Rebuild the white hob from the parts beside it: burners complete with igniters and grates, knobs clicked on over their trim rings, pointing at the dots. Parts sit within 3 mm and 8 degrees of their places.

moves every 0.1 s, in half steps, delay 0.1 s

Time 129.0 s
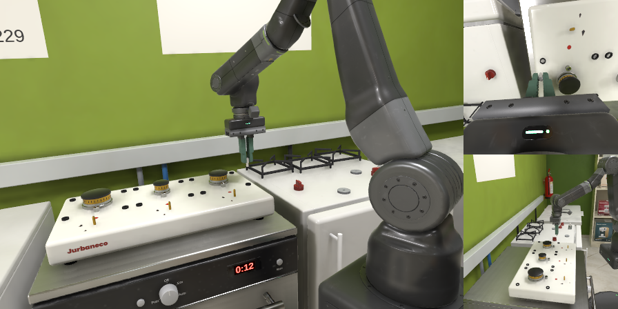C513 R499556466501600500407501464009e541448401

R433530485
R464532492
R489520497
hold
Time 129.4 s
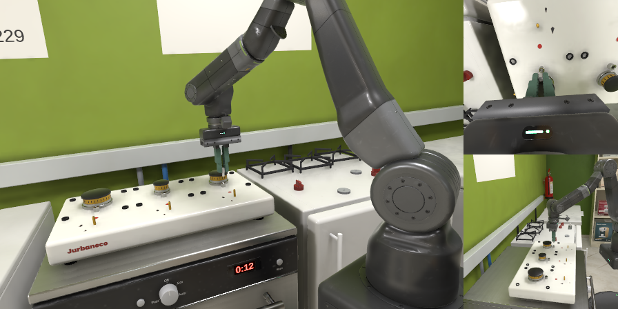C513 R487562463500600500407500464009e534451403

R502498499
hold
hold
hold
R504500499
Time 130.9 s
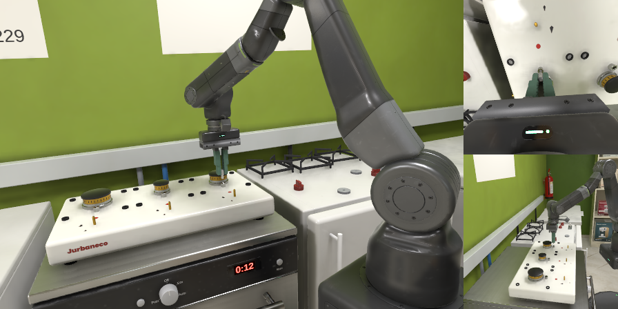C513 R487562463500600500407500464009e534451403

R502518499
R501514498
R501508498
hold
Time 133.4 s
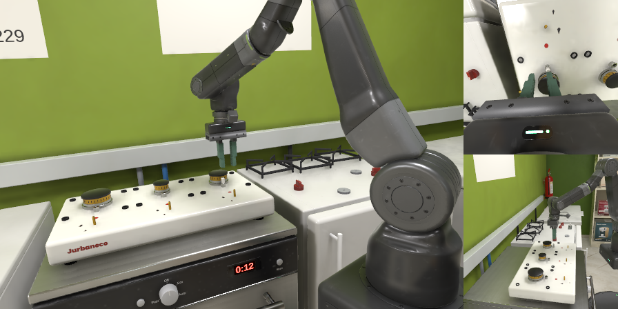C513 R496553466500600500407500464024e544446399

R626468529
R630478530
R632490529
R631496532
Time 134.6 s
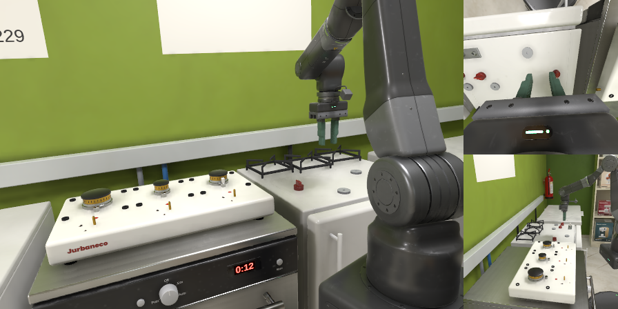C513 R578550484499600500407499464034e571444407

R628528530
R626530531
R626534531
R626540531
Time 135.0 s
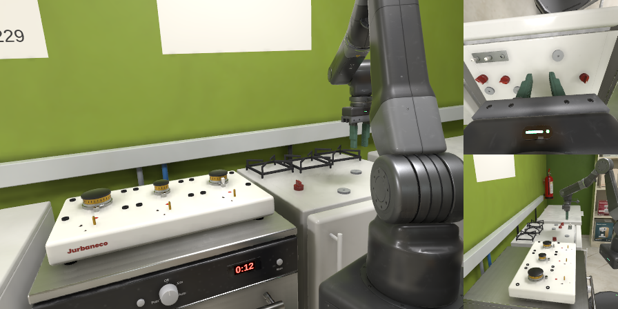C513 R605556491499600500407499464034e581449418

R624546529
R619550529
R608556526
R592560522
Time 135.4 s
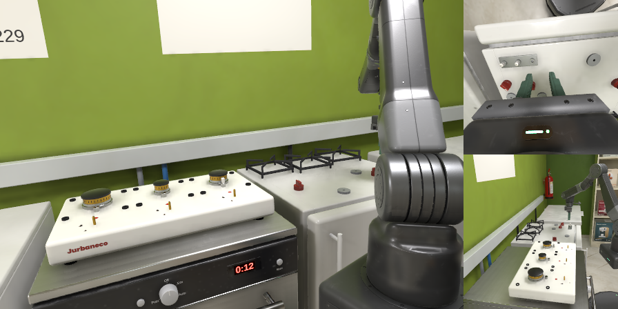C513 R631566497499600500407499464034e594458430

R560554513
R531544507
R511524503
R504508499
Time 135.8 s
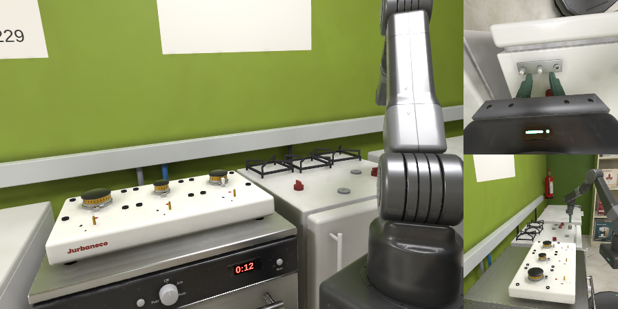C513 R642577499499600500407499464034e600465437

hold
hold
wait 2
R498498499
R495498497
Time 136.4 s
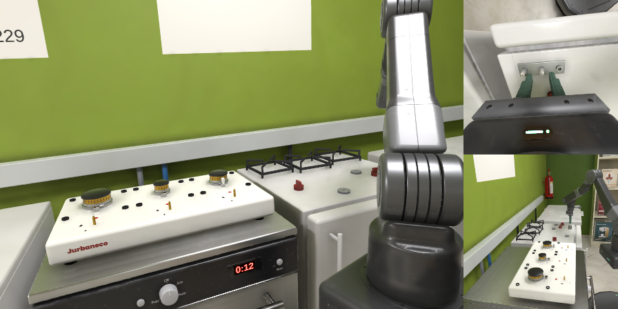C513 R642577499500600500407500464034e600465437

hold
hold
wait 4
R499516498
R499532498
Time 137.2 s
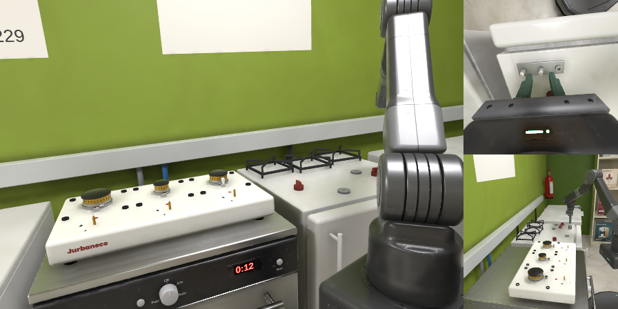C513 R642577499500600500407500464034e600465437

R498536499
R498526499
R498514499
R499504498
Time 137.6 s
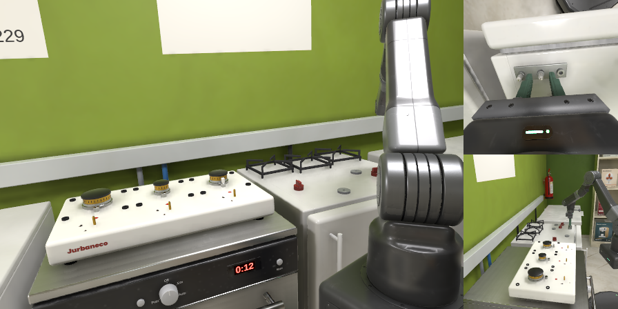C513 R642584499500600500407500464034e601467440

hold
R499498498502500499466
hold
R499498498500500500500
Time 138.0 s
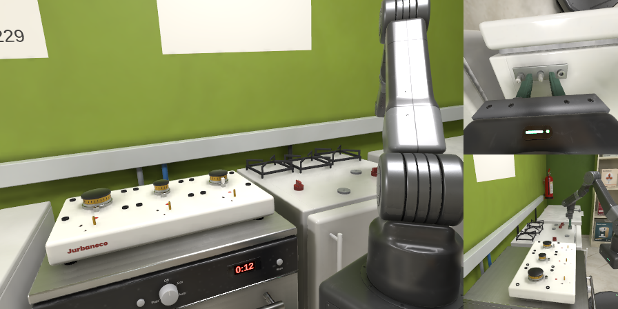C513 R642584499500600501407500464034e601467439

hold
hold
hold
hold
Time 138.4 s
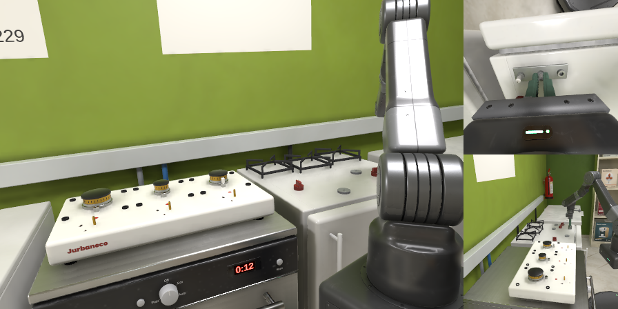C513 R642584499500600500407500464009e601467440

hold
R493476496
R481456493
R443452484
R402460473
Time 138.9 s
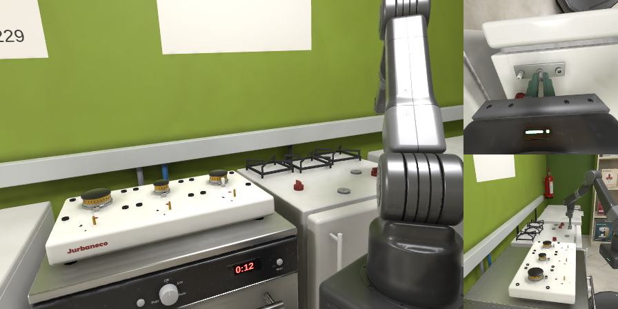C513 R639579499500600501407500464009e597463435

R377466466
R372470463
R372472463
R370474464
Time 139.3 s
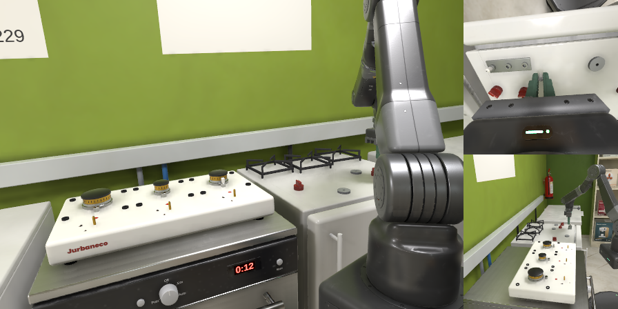C513 R613572492501600501407501464009e582453425

R370476464
R370476464
R370476464
R368478463
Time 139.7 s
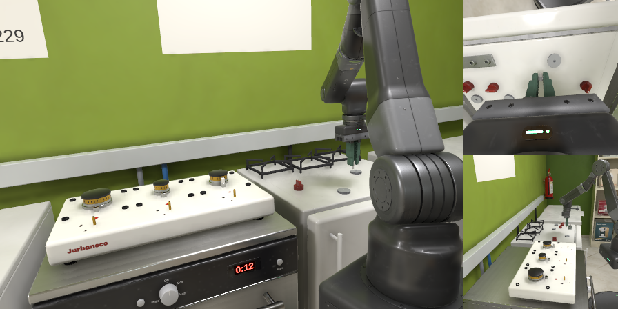C513 R586567485501600501407501464009e571447415

R368478463
R368480465
R368480465
R368482465
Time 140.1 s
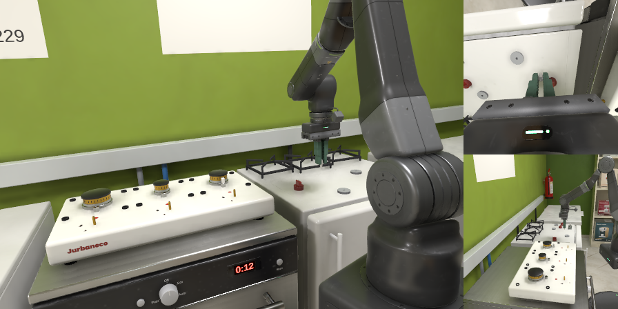C513 R558563478501600501407501464009e561445406

R368482465
R368482465
R368484465
R368484465
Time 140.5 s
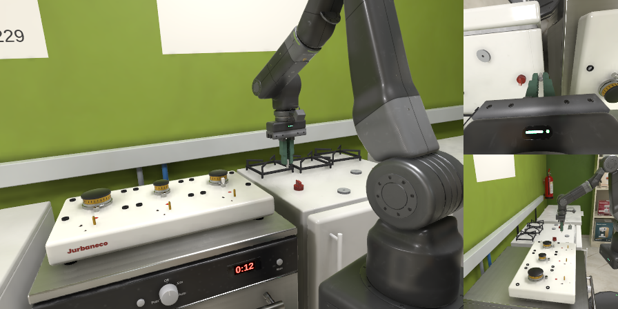C513 R530559471501600501407501464009e553444401

R368486465
R366488465
R366490465
R366490465
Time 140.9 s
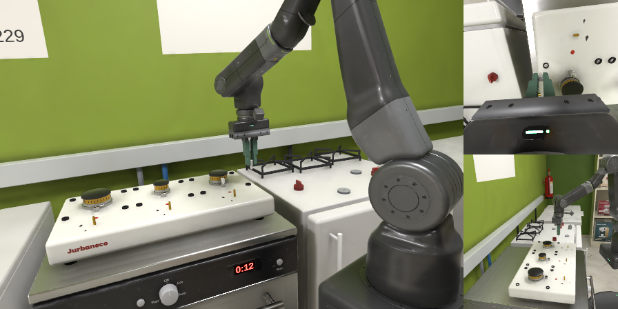C513 R502556463501600501407501464009e542447399

R368492465
R368496465
R368500465
R369504467
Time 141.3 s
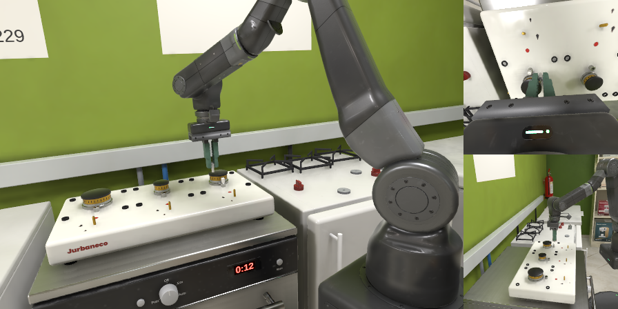C513 R473555456501600500407501464009e528452399

R378514468
R393522472
R425528479
R459530487
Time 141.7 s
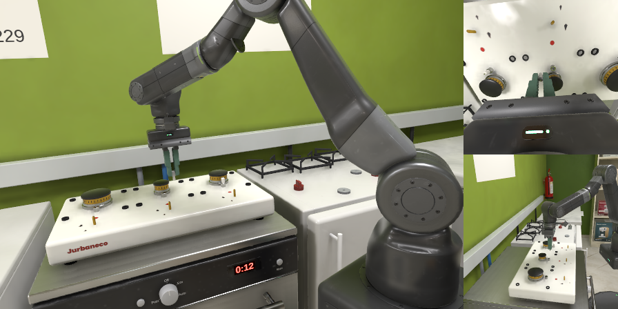C513 R449559450501600500407501464009e514461399

R484518496
R498506501
hold
hold
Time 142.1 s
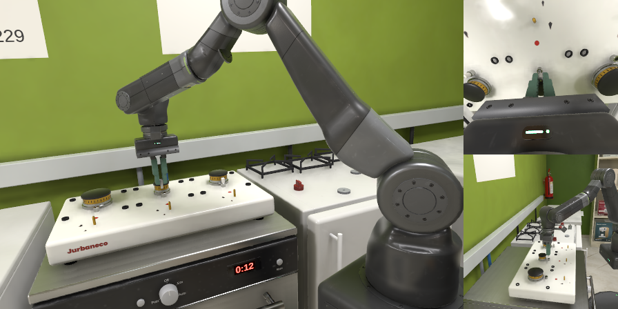C513 R445562449500600500407500464009e512462400

hold
hold
R504498501
R506496500
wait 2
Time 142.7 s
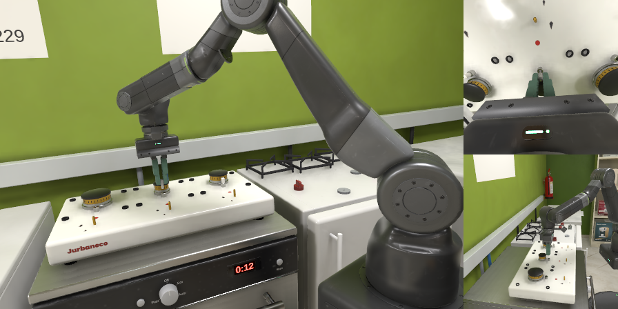C513 R445562449500600500407500464009e512462400

hold
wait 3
R502508499
R502518499
R504520499
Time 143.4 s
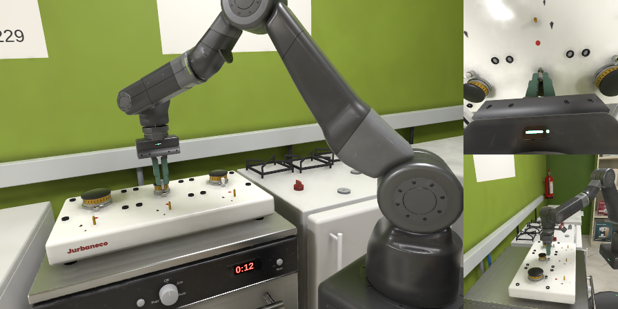C513 R445564449500600500407500464009e511463400

R504514499
hold
hold
hold
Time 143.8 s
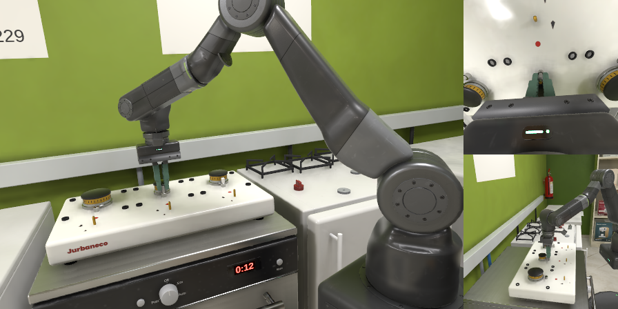C513 R446566449500600500407500464009e511463400

R502508501
R502516501
R502512499
hold
hold
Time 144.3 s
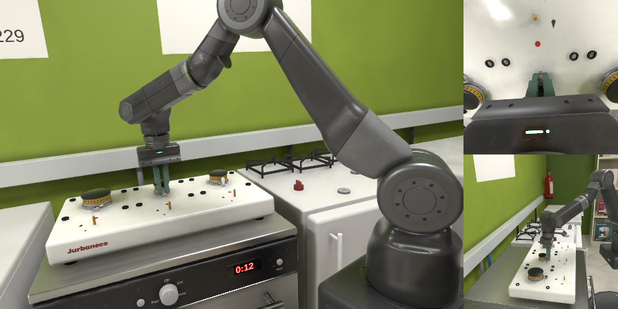C513 R445568449500600500407500464009e510464401

R504500499500500500515
hold
hold
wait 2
R502500499
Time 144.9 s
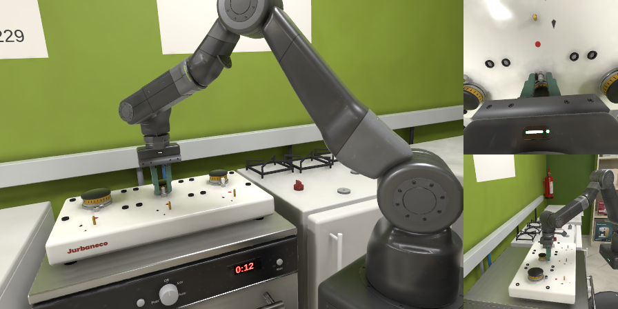C513 R446569449500600500407500464024e510464401

hold
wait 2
R504472501
R507444502
R520412504
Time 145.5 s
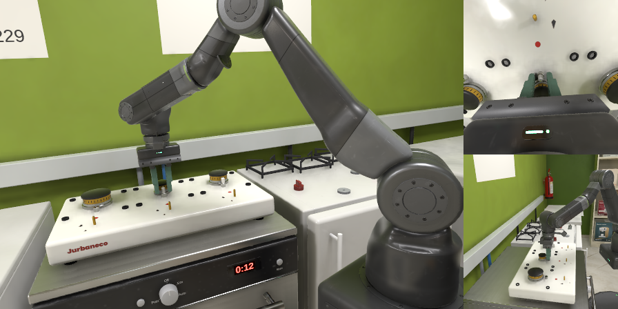C513 R446565449500600500407500464024e512462400

R538394507500500500510
R566394518
R593412524
R614436530
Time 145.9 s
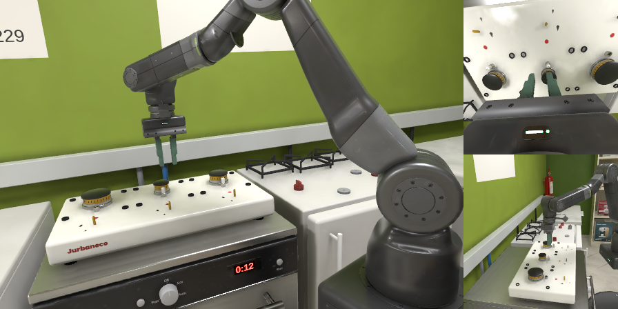C513 R456545452500600501407500464024e526453397

R622452532
R627470535
R632482535
R634492535
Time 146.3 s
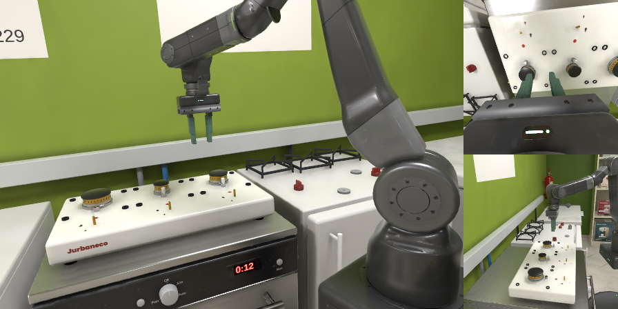C513 R482536459500600500407500464034e543445394

R634500535
R632506535
R632510535
R631514533
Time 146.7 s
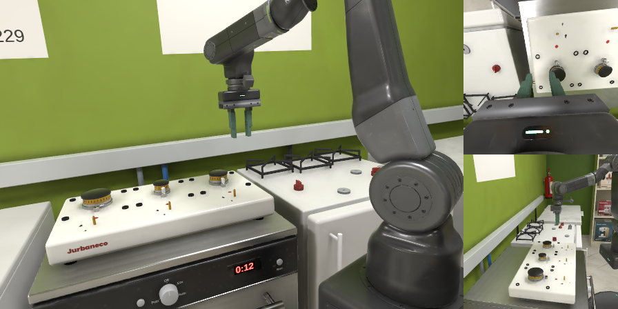C513 R510536466499600500407500464034e555442392

R631518533
R632520535
R632522535
R630526536
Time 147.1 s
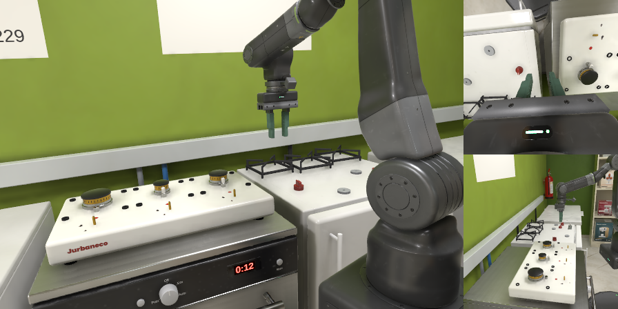C513 R537540473499600500407499464034e562441394

R629530534
R629532534
R627532535
R628534537
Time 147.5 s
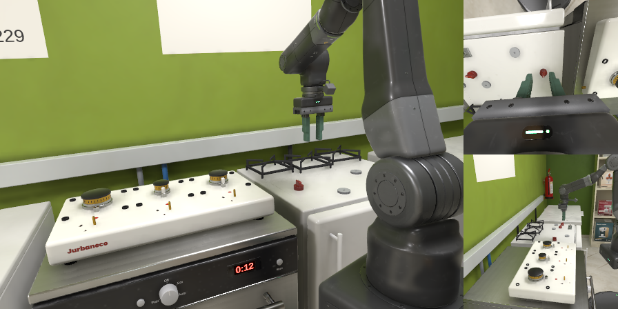C513 R565546480499600500407499464034e568442401

R627536535
R627536535
R627538535
R627540535
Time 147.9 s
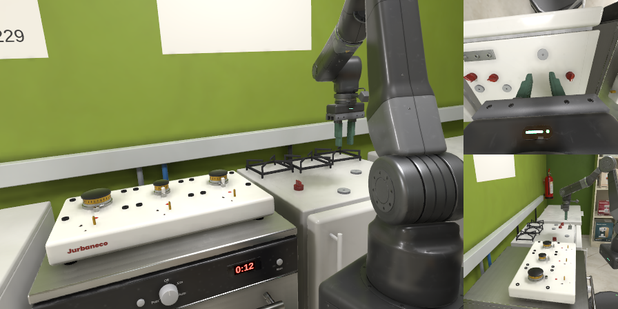C513 R592553488499600500407499464034e576446412

R627540535
R625542533
R625544533
R625546533
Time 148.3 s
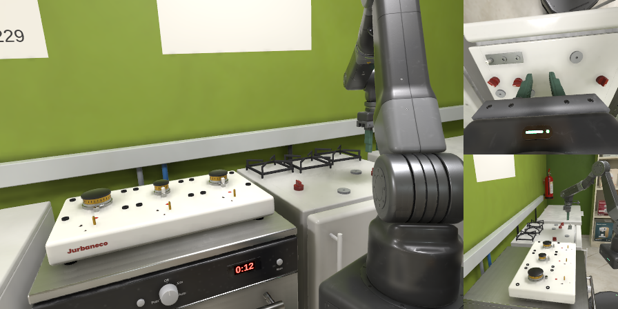C513 R618562495499600500407499464034e588454425

R622548532
R614548530
R602546528
R577538521
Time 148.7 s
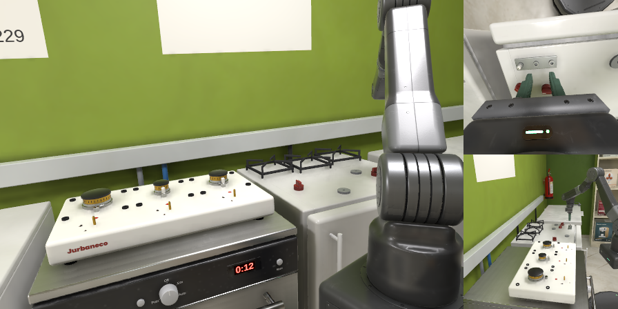C513 R643572501499600500407499464034e601465437

R550528512
R523514506
hold
hold
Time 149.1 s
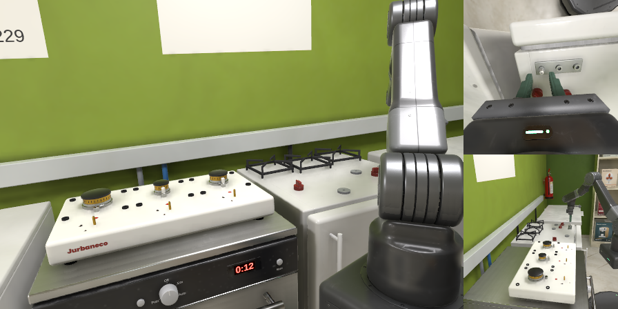C513 R653577504500600500407500464034e606469440

hold
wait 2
R496500499
hold
hold
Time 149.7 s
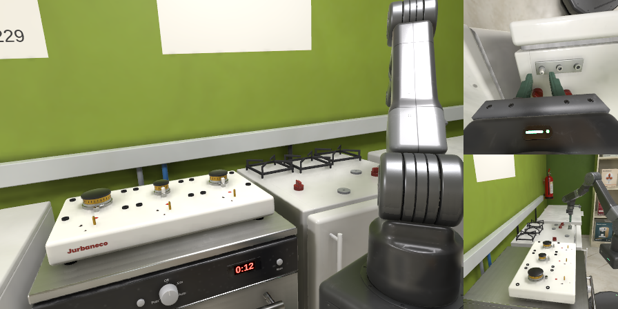C513 R652577504500600500407500464034e605469440

R499498496
hold
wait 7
R498514499
R498530499
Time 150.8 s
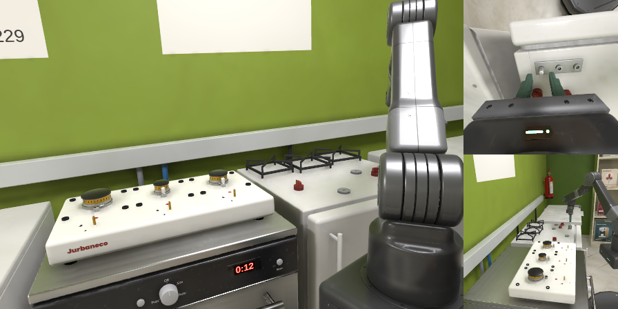C513 R652577504500600500407500464034e606470440

R498536499
R498528499
R497516497
hold
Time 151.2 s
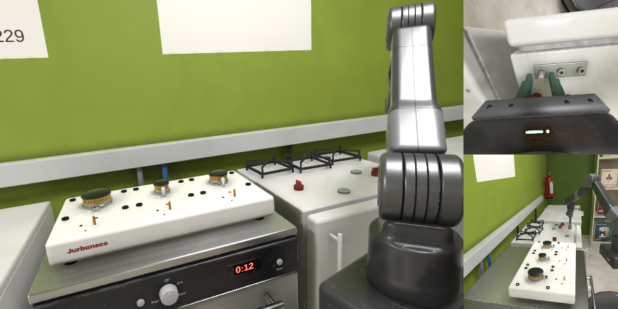C513 R652584503500600500407500464034e606472442

hold
R499498498500500500466
hold
hold
hold
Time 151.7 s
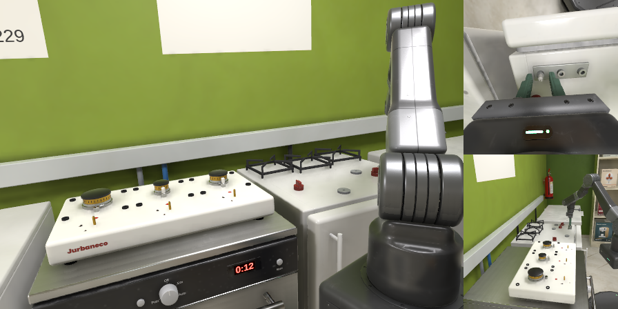C513 R652585503500600500407500464024e606472442

hold
hold
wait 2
R493476498
R481456493
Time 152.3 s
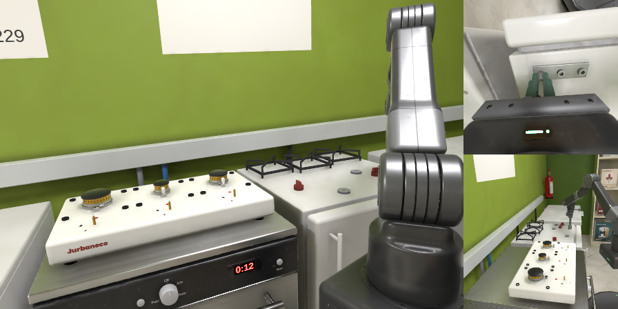C513 R652584503500600500407500464009e606471442

R442452480
R405462468
R382466463
R375468460
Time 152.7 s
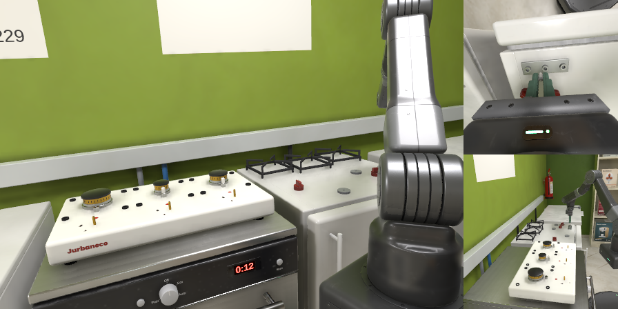C513 R637575499500600500407501464009e595461434

R373472459
R373474459
R373474459
R373474459
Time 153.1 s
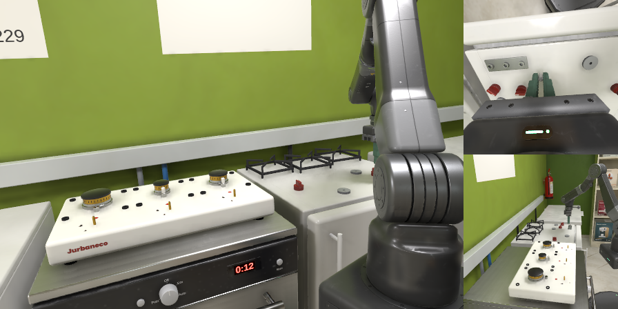C513 R610569491501600500407501464009e581452423

R372476457
R370478458
R371478460
R371478460
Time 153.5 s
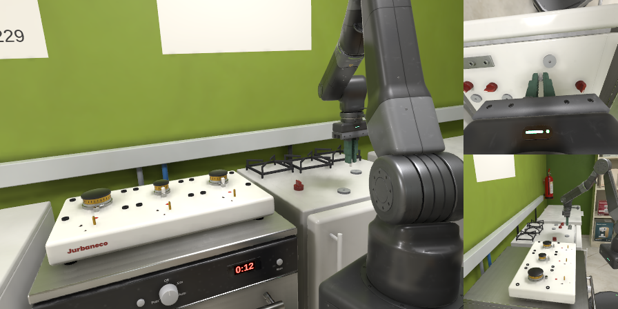C513 R583565483501600500407501464009e570446411

R373478459
R371478460
R371480460
R371482460
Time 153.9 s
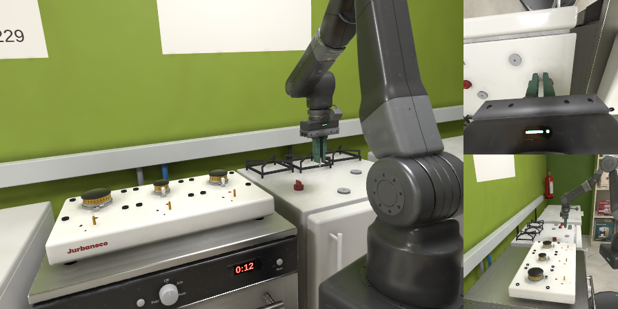C513 R556560475501600500407501464009e562443402

R371482460
R371482460
R371482460
R369484460
